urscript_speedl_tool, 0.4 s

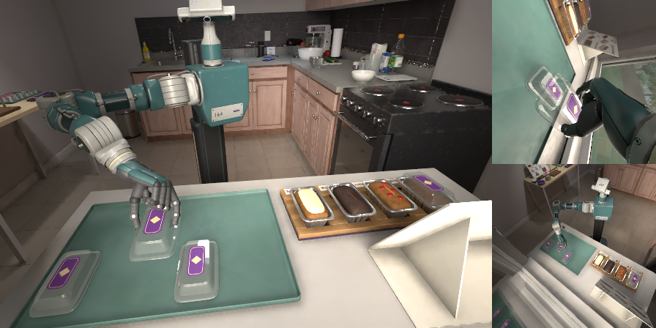R -210 373 423, 6 83 -56, 99 -1 10, 44, tips 15 6 124, 15 86 125, 6 44 65, -10 41 59, -21 41 53. Base. Camera 516, -2 49 87, 100 4 0

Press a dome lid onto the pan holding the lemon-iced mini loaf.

speedl(in_tool([0.057, 0.259, -0.054, -0.03, 0.02, -0.01]), a=5)
rq_move(179)
set_thumb([0.001, 0.005, 0.000])
set_index([-0.002, -0.006, 0.000])
set_middle([0.000, 0.003, -0.001])
set_ring([0.000, 0.000, 0.000])
set_little([0.000, 0.000, 0.000])
set_base([0.000, 0.000, 0.000])
